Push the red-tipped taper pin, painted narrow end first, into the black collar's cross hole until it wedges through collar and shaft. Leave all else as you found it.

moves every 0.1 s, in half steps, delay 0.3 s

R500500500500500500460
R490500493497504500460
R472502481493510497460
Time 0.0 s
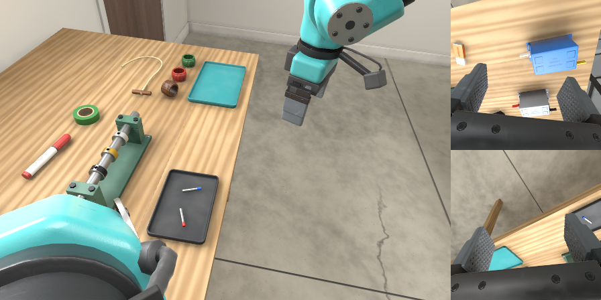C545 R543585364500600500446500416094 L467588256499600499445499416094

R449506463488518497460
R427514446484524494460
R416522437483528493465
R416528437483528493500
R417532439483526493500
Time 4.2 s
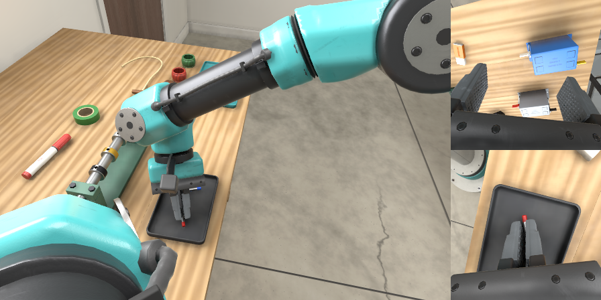C545 R488626330513587452403500474005 L467588256500600499445499416094

R477440512503476545500
R472444513505474545500
R467452516507474544500
R464456518510474545500
R459464522513474545500
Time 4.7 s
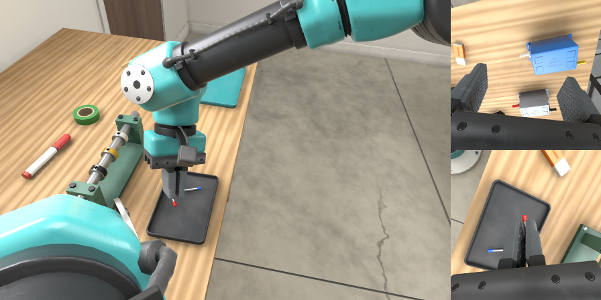C545 R483611332494588453414472458005 L467588256500600499445499416094

R456468521514474544500
R455476523516476543500
R454478521519476543500
R454484521521476544500
R454488521523478543500
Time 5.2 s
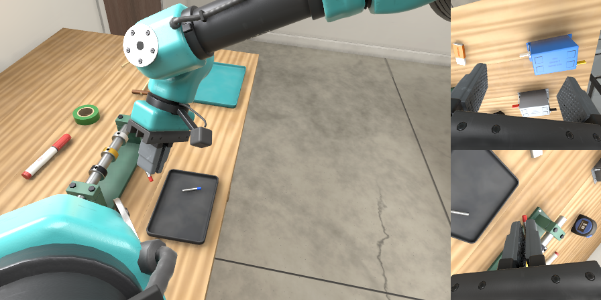C545 R472600337469585458444448435005 L467588256500600499445499416094

R456494521526480540500
R457500519528480539500
R460504516528480539500
R462506515531480539500
R467508512534484537500
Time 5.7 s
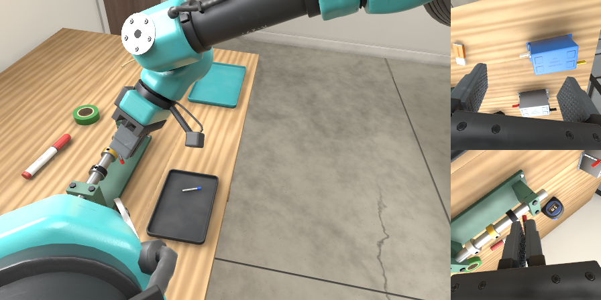C545 R460597343445576466482450416005 L467588256499600499445499416094

R470514509534486534500
R476516505533486533500
R482518503532486531500
R487516499529490526500
R493514497525494521500
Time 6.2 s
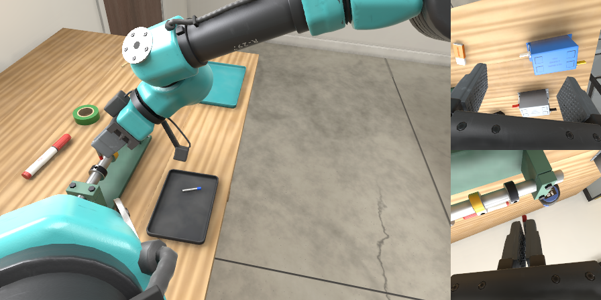C545 R450600346425562477510476403005 L467588256499600499445499416094

R498508497517496513500
R500504500
hold
R500500500
hold
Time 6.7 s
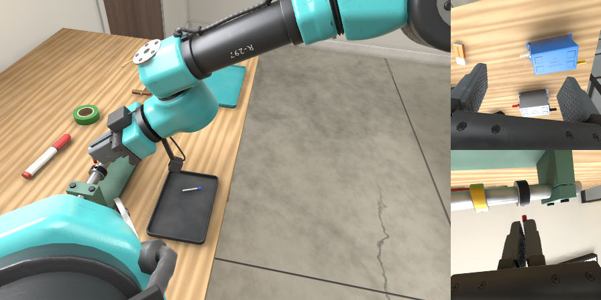C545 R448603346416551484519500402005 L467588256500600499445499416094

R499502498
R499506498
R499510498
R499510498
R499508498
R500506500
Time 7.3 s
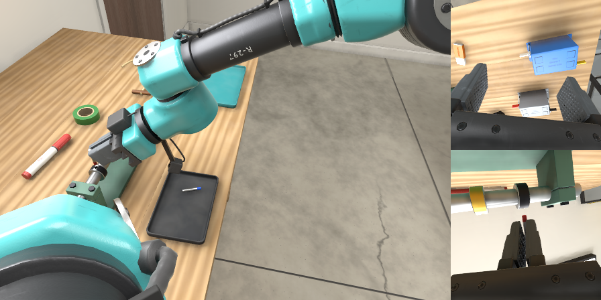C545 R448604345416552483519500402005 L467588256500600499445499416094

R501506502
R500506500
R499504498498498501500
hold
R502504499500500500500
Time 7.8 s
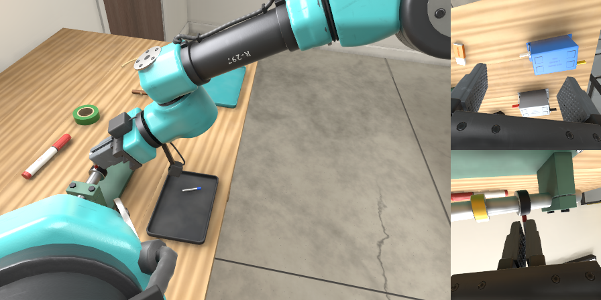C545 R448606345416551483519500402005 L467588256500600499445499416094

R503506500
R501506502
R500506503
R498504501
R499502498
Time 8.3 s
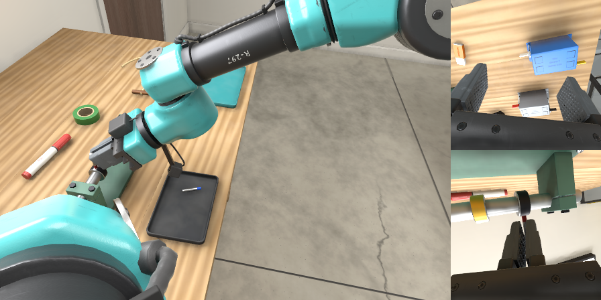C545 R448606345415550483520500402005 L467588256499600499445499416094

R499504498
R499508498
R500508500
hold
hold
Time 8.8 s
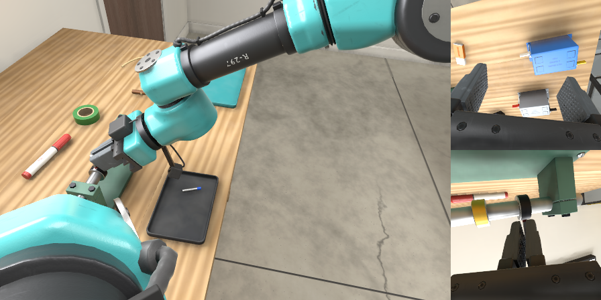C545 R447608345416551483520500402005 L467588256499600499445499416094

R500500500
R502502499501500492500
R502504499503500480500
R503504498504500475500
R504504499506500474500
R502504499505500472500
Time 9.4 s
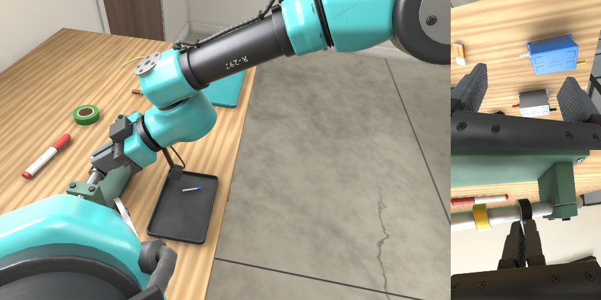C545 R448609345417553483520500402005 L467588256500600499445499416094

R502506499505500469500
R503506498507500468500
R503506498508500467500
R502508499507500465500
R502508499506500467500
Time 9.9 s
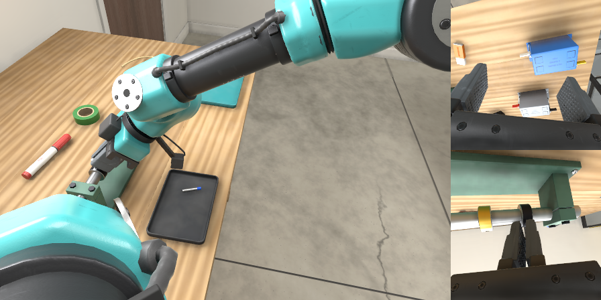C545 R448610345432572485520499402005 L467588256499600499445499416094

R502508499506500467500
R502506499508500467500
R502506499507500468510
R500504497503500480507
hold
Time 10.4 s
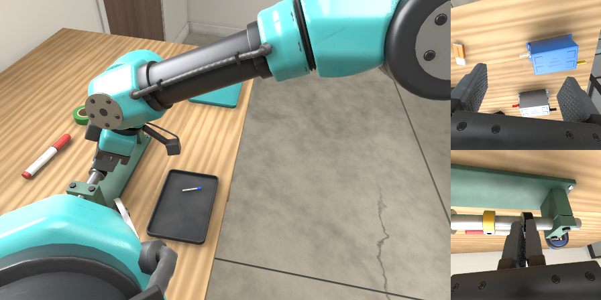C545 R449611346458590491520499402006 L467588256499600499445499416094

hold
hold
R498496501
R497492500
R497492500
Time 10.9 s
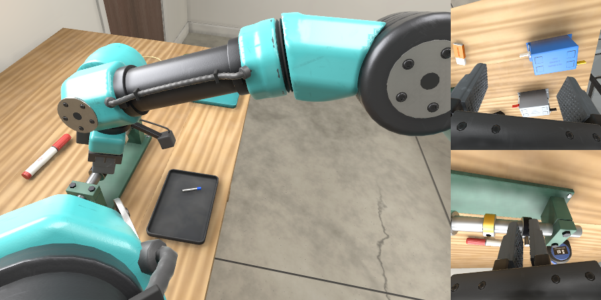C545 R449611345471596494520499402013 L467588256499600499445499416094

R497492500
R496492501
R494490499
R497492500
R499492498
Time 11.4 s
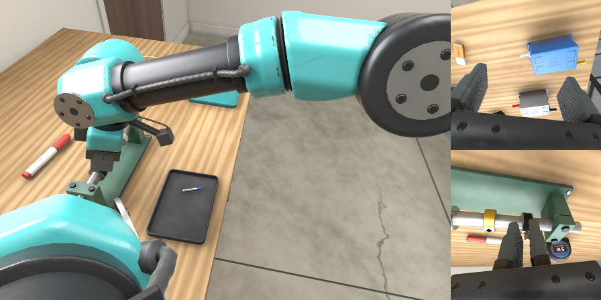C545 R449609345471596494520499402013 L467588256500600499445499416094

R498494501
hold
hold
R500500500500500500488
hold
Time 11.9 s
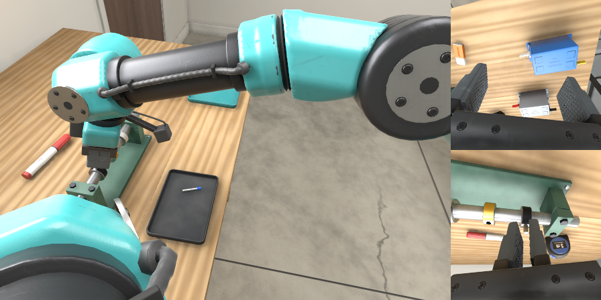C545 R448607345471596494520499402013 L467588256500600499445499416094

hold
hold
hold
R500504500
R500508500
R500510500
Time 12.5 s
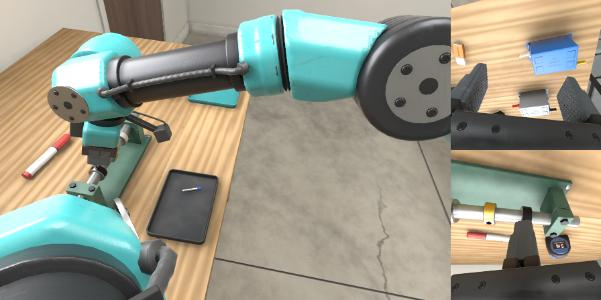C545 R448608345471596494520499402000 L467588256500600499445499416094

R500510500
R500512500
R500514500
R500516500
R500518500
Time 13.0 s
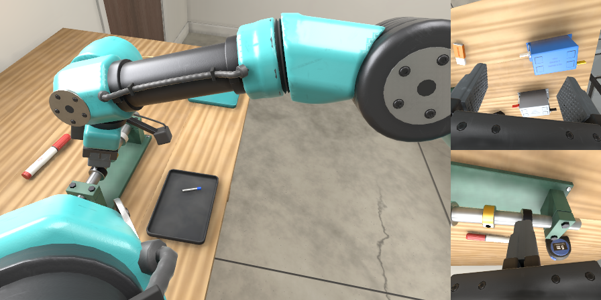C545 R448609345471596494520499402000 L467588256499600499445499416094

R500522500
R500524500
R499524498
R499528498
R500532500
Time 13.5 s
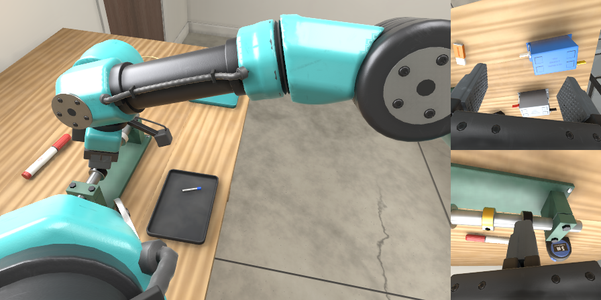C545 R448610345471595494520500402000 L467588256499600499445499416094

R500536500
R499540498
R500502500500500500500
R500502500500500497500
R499502498
hold
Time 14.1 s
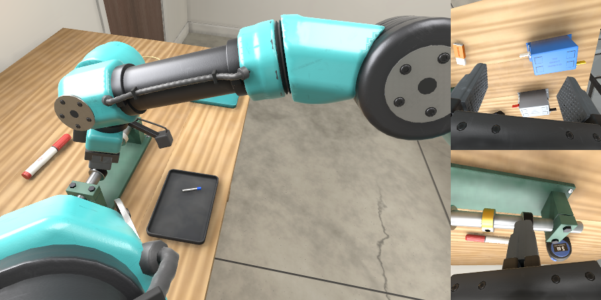C545 R448611345470595494520500402000 L467588256499600499445499416094

hold
hold
R504492499499500498500
R510480500499500498540
R523468505500500500540
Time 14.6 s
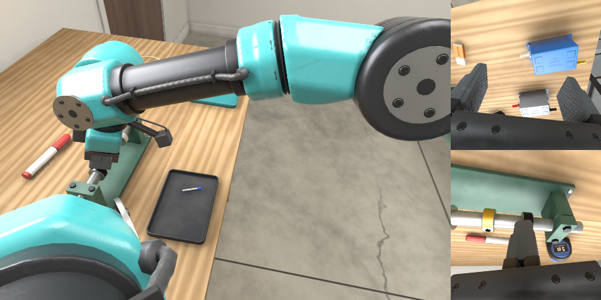C545 R448610345471595494520500402000 L467588256499600499445499416094

R537468508500500500540
R549472509500500500538
R550482508
R545486507
R531492505
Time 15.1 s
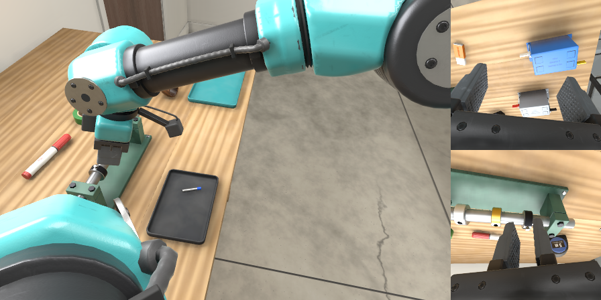C545 R454604346471596494520499402026 L467588256500600499445499416094

R517496503
hold
hold
hold
hold
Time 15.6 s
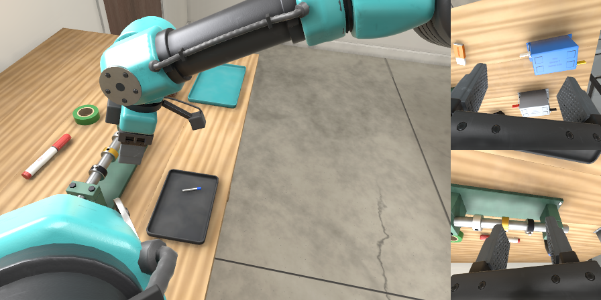C545 R463602348471596494520499402050 L467588256500600499445499416094

hold
hold
hold
hold
hold
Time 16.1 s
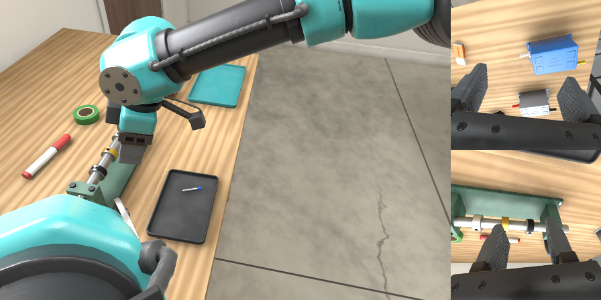C545 R463602348471596494520499402050 L467588256500600499445499416094

hold
hold
hold
hold
hold
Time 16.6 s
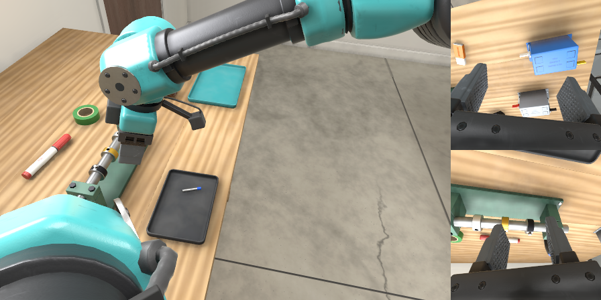C545 R463602348471596494520499402050 L467588256500600499445499416094

done
